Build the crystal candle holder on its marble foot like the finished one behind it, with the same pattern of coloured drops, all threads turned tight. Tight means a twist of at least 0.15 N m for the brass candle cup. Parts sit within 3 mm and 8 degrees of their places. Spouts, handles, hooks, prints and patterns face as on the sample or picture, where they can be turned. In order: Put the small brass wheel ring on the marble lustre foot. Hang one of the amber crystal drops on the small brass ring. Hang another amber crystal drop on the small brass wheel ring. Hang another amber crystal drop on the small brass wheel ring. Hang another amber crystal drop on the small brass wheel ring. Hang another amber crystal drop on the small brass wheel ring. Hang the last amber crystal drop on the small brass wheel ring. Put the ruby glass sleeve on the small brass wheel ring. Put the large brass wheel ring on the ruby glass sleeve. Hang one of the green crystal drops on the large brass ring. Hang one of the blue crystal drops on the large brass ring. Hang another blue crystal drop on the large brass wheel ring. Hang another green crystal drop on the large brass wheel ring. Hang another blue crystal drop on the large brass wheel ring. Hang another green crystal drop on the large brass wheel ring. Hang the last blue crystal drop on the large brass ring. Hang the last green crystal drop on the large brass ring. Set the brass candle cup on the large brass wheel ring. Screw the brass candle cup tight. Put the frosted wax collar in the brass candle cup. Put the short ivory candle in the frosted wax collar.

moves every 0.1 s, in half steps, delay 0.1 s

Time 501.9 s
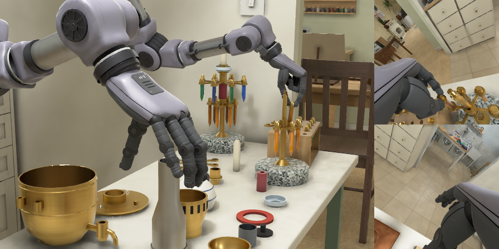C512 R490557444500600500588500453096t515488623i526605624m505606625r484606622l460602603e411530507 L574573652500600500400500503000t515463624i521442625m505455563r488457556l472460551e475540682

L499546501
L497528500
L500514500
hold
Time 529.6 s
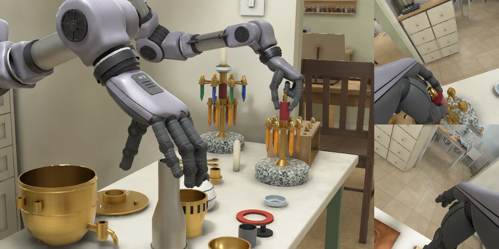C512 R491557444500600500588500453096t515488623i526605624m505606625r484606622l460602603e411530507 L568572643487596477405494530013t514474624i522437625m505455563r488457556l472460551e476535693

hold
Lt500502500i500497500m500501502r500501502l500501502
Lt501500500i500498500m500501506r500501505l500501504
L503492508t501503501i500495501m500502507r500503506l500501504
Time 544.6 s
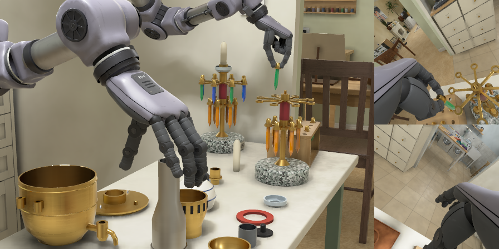C512 R490557444500600500588500453096t515488623i526605624m505606625r484606622l460602603e411530507 L565545662500600500400500503000t514464623i521443625m505455564r488458556l472461551e478519713

hold
L501502499
L499512499498500496500
L494522497498500493500
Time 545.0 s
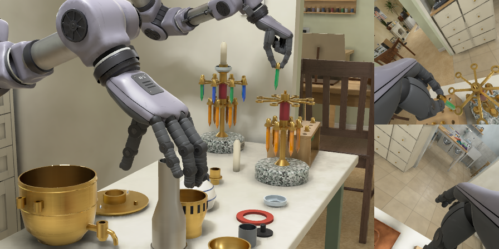C512 R491557444500600500588500453096t515488623i526605624m505606625r484606622l460602603e411530507 L565546662501600500400501503000t514464624i521443625m505455563r488457555l472460551e478520712

L493528499498500496500
L499530499
L500538500499500499500
L497546500
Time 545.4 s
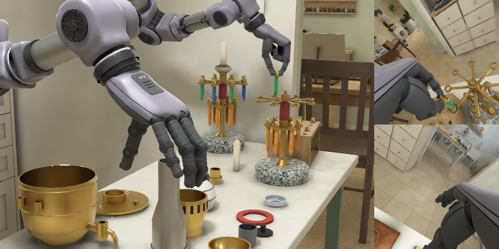C512 R491557444500600500588500453096t515488623i526605624m505606625r484606622l460602603e411530507 L564552661503600499400503503000t515464624i521443625m505455563r488457555l472460551e474523711

L499548501
L501548501
L504538501
L503524500
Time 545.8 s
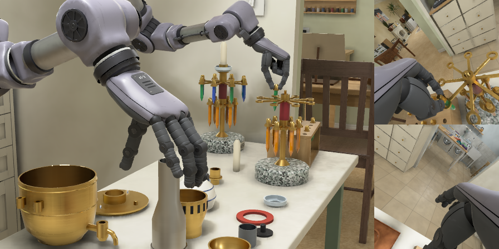C512 R491557444500600500588500453096t515488623i526605624m505606625r484606622l460602603e411530507 L564562662503600499400504503000t515464624i521443625m505455563r488457555l472460551e469529706

L501510501
hold
L500500500
hold
Lt503491497i499510496
Lt501497499i500503499
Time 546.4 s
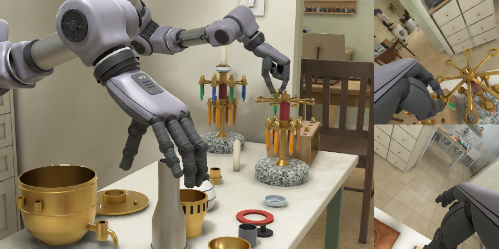C512 R491557444500600500588500453096t515488623i526605624m505606625r484606622l460602603e411530507 L564564662504600499400504503000t515464624i521443625m505455563r488457555l472460551e468531705

Lt500501500i500499500
hold
Lt500501500i500499500
hold
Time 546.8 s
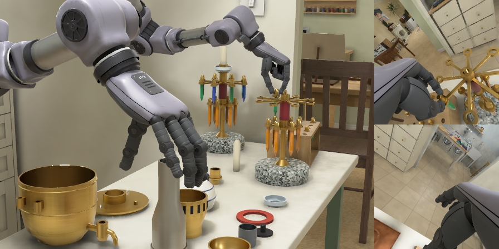C512 R491557444500600500588500453096t515488623i526605624m505606625r484606622l460602603e411530507 L564564662504600499400504503002t514465624i521441626m505455563r488457555l472460551e468531705

Lt500502500i500498500
hold
Lm500500501r500500501
Lt501501500i500499500m500501505r500502505l500501504
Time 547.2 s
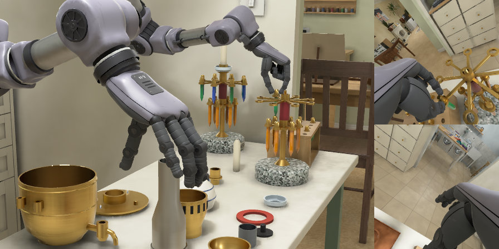C512 R491557444500600500588500453096t515488623i526605624m505606625r484606622l460602603e411530507 L564564662504600499400504503005t514467624i522439626m505455563r488457555l472460551e468531705

L500498500t501502500i500498500m500500506r500501505l501502505
L500484500t501505500i501496500m500500506r500501505l501502506
L501472501500502500500m500500506r500501505l500501504
L508470512500506500500i500497500m500501505r500501505l500501503
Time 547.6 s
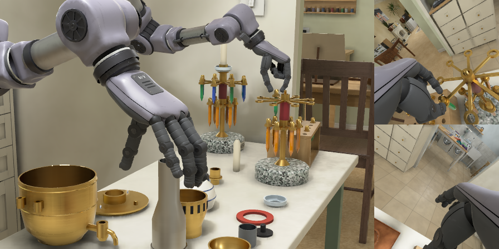C512 R490557444500600500588500453096t515488623i526605624m505606625r484606622l460602603e411530507 L564562662504600498400504503009t515470624i522436626m505456569r488458561l473462557e469530705

L514480524501510501500r500501504l500500502
L523506537501514501500m500500502
L532534548501518501500
L540554554500522503500t500500501
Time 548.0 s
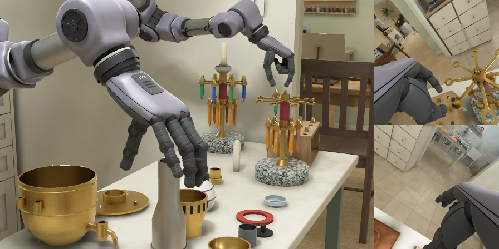C512 R491557444500600500588500453096t515488623i526605624m505606625r484606622l460602603e411530507 L568561668503600499401503511012t515472624i522434626m505457574r489460566l473462559e473521714

L552564553500526503500
L561568543500526500500
L566570534500524500500
L565568524501524501500
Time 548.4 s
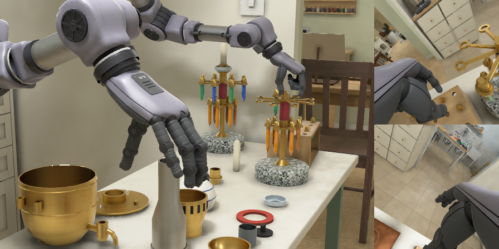C512 R491557445500600500588500453096t515488623i526605624m505606625r484606622l460602603e411530507 L580574678501600499404501529012t515472625i522434626m505456574r489460566l473462559e477520712

L564562519503524500500
L550546511503518500500
L533532506503512500500
L516516501
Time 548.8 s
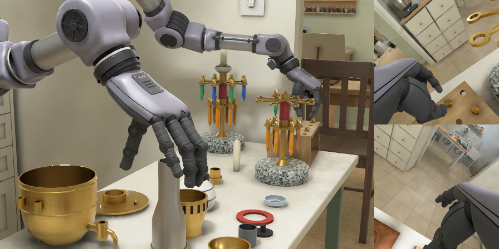C512 R491557444500600500588500453096t515488623i526605624m505606625r484606622l460602603e411530507 L592586682500600500410500543012t515472625i522434626m505456574r489460566l473462559e489525698

hold
L500500500
hold
L500502500
L500518500
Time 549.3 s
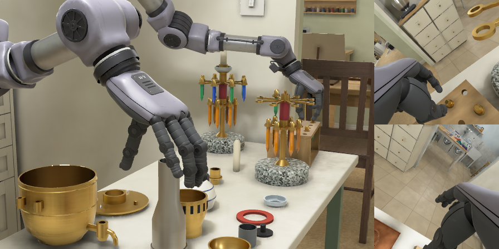C512 R491557444500600500588500453096t515488623i526605624m505606625r484606622l460602603e411530507 L593587682500600501411500545012t515472625i522434626m505456574r489460566l473462559e492525695

L500534500t500497500i500502500
L499538499t500494500i500505500
L500530500
L500518500t500494500i500505500
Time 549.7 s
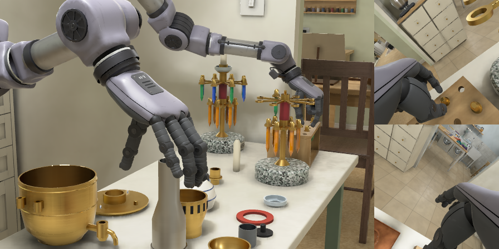C512 R490557444500600500588500453096t515488623i526605624m505606625r484606622l460602603e411530507 L593593682500600500411500545008t515470625i522436626m505456574r489460566l473462559e493526691

Lt500495500i500505500
L500500500500500500500t500495500i500505500
Lt500500499
Lt501494498i500505498
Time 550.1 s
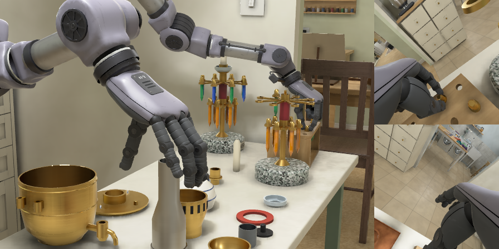C512 R491557444500600500588500453096t515488623i526605624m505606625r484606622l460602603e411530507 L593595682500600500411500545001t515465625i521441626m505456574r489460566l473462559e494526690

Lt501488496i499510496m500500497r500500497l500500498
L499498501t502483494i499513494
L500484500m500500497r500500497l500500497
L501466501t503485495i499514494m500500497r500500497
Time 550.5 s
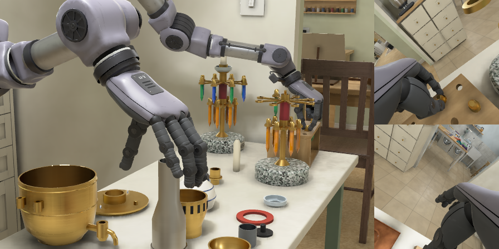C512 R491557444500600500588500453096t515488623i526605624m505606625r484606622l460602603e411530507 L593595682500600500411500545000t514463624i521443625m505456572r489460564l473462558e493526690

L501440501t504487496m500500497l500500498
L500418500m500500497r500500497l500500498
L500402500
L500396500m500500497r500499497l500499498
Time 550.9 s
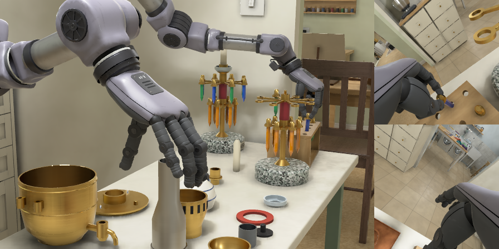C512 R490557444500600500588500453096t515488623i526605624m505606625r484606622l460602603e411530507 L593583682500600501410500545000t514463624i521442625m505456568r489460561l473462555e491524697

L500396497
L495402493t504486495m500500497r500499498l500499498
L488410481
L480424468m500499498r500499498l500499498
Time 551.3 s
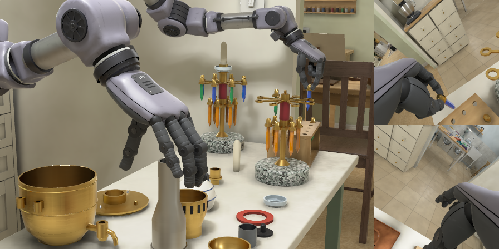C512 R491557444500600500588500453096t515488623i526605624m505606625r484606622l460602603e411530507 L592561681500600501410500545000t514463624i521442625m505456565r488459558l473461553e491515707

L473438453
L468454443
L461470431
L460482428
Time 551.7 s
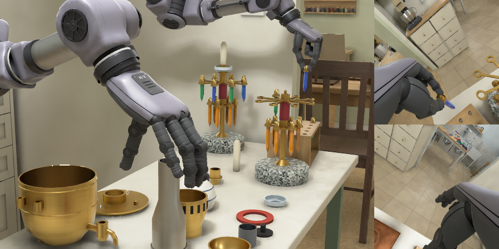C512 R491557444500600500588500453096t515488623i526605624m505606625r484606622l460602603e411530507 L587548672500600501410500545000t514463624i521442625m505455563r488458556l472460551e490511712

L467494439
L477498460
L488500481
hold
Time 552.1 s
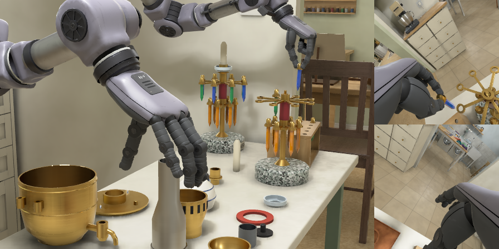C512 R490557444500600500588500453096t515488623i526605624m505606625r484606622l460602603e411530507 L580545659500600501410500544000t514463624i521442625m505455563r488458556l472460551e488518708

L500500500
hold
L500502500
L500512497
L498522496t505486496i499515494m500500499r500499500
